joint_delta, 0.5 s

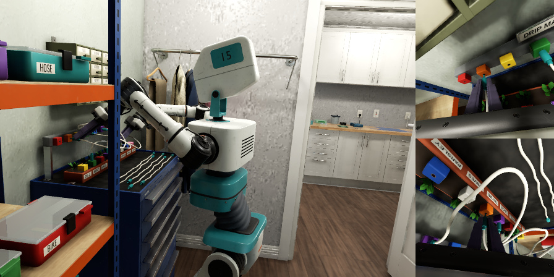R joints 105 30 -99 72 -59 52 -28, 643 -40 103, 33 62 -71, -88 47 0, 12. L joints 129 11 -125 79 -98 82 -113, 648 192 169, 60 49 -64, 27 -87 -42, 12. Torso joints 338. Base. Camera -364 1088 427, 39 -90 -18, -91 -41 6

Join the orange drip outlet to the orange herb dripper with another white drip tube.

R463471485460490510484489 L468493486443471465473488 B500500500
